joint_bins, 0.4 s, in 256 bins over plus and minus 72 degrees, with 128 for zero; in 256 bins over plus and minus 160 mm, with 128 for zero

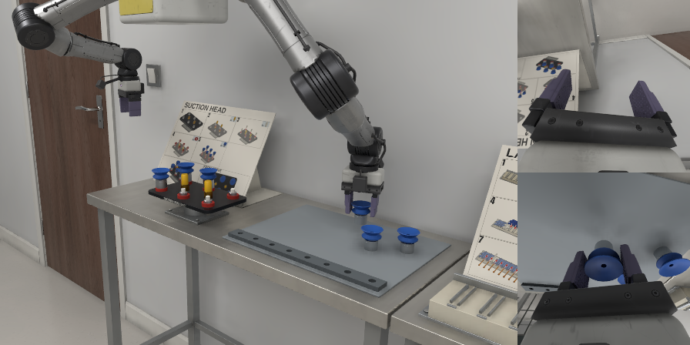R joints 10 46 -49 90 41 -65 -2, 357 -339 70, 1 0 -100, 61 -79 1, 50. L joints -66 18 39 130 44 -76 -16, 24 475 231, 0 0 -100, 0 100 0, 94. Torso joints 675. Base. Camera -478 -1253 489, 49 83 -26, 86 -50 1

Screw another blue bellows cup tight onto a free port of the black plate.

129 133 109 151 117 124 102 112 128 128 128 128 128 128 128 255 129 128 128 128
